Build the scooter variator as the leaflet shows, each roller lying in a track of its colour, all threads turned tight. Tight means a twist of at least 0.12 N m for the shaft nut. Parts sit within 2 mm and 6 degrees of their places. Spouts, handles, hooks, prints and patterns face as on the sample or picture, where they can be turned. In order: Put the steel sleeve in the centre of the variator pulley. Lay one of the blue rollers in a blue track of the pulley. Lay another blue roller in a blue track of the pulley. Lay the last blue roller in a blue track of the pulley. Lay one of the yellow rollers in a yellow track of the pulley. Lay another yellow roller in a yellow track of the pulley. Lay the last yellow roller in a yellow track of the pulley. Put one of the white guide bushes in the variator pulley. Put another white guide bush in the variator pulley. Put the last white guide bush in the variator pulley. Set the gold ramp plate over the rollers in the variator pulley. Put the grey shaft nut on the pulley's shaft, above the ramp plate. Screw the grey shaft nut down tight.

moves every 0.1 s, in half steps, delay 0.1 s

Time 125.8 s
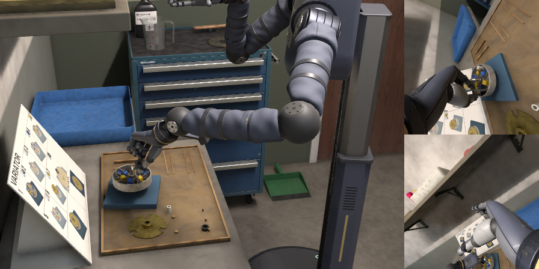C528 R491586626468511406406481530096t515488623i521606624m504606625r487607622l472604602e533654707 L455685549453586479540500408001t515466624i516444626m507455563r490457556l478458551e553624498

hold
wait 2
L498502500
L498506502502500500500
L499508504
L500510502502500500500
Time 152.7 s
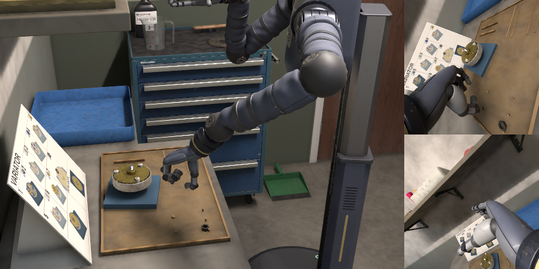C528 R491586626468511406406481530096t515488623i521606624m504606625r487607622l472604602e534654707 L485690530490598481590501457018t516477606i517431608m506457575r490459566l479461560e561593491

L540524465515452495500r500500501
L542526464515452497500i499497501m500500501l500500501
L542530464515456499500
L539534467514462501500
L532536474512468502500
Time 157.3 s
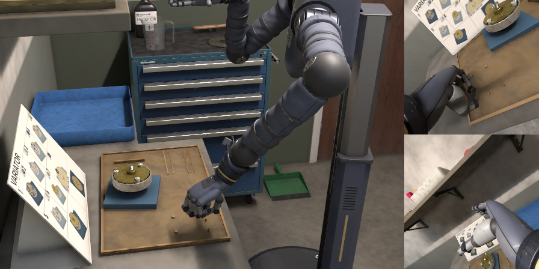C528 R491586626468511406406481530096t515488623i521606624m504606625r487607622l472604602e534654707 L498702519499600500598501521006t518469606i518439608m506457566r491460559l479461553e563594491

L413458566500508500500
L404468572500510500500m500499499r499499499l500499499
L402472572500510500500
L403472574500510500500
L408472573500508500500m500499499r500498499l500499499
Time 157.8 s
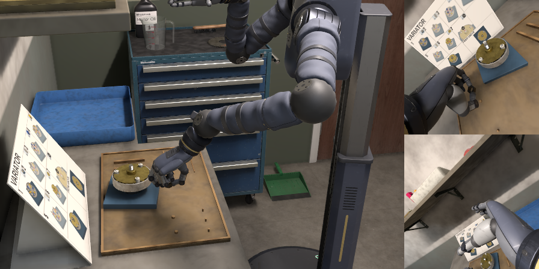C528 R491586626468511406406481530096t515488623i521606624m504606625r487607622l472604602e534654707 L474691538500600500599500513006t518469606i518439608m506456563r490458556l478459551e558609493

L412474570500508500500
L420478561498506502500e432556545
L432482552500504502500e438540543
L449490539
L469502524500502500500
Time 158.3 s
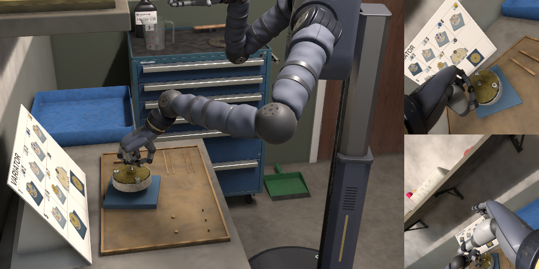C528 R491586626468511406406481530096t515488623i521606624m504606625r487607622l472604602e533654707 L452686555500600500600500507006t518469606i518439608m506455563r490457556l478458550e541628504

L483506513
L493506505
L500506500
hold
hold
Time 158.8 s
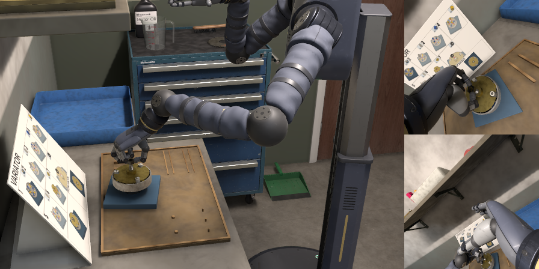C528 R491586626468511406406481530096t515488623i521606624m504606625r487607622l472604602e533654707 L449687557500600500600500506006t518469606i518439608m506455563r490457556l478458550e537632508

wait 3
L500500500
hold
hold
L500502502
L500504502
L498506502500500502500
L498508500
L500510500
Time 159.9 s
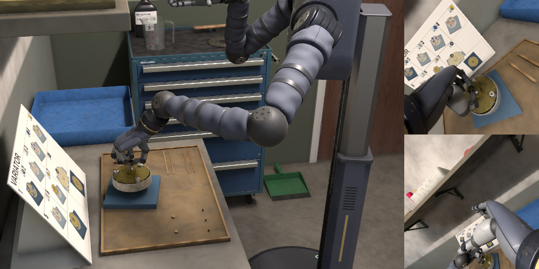C528 R491586626468511406406481530096t515488623i521606624m504606625r487607622l472604602e533654707 L449688557499600500600501506006t518469606i518439608m506455563r490457556l478458550e537632509

L502510500
L502510500
L500510500
L498506500500504502500
L500502500500514502500
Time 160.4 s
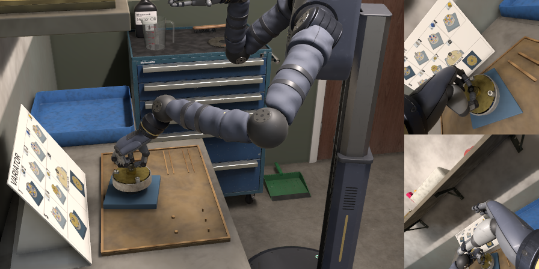C528 R491586626468511406406481530096t515488623i521606624m504606625r487607622l472604602e533654707 L449691557499600500600501506007t518469607i518439608m506455563r490457556l478458550e537633509

L498502500500524500500
L498502500500532498500
L498502500500536500500
L498502500500536500500
L498502500500536500500
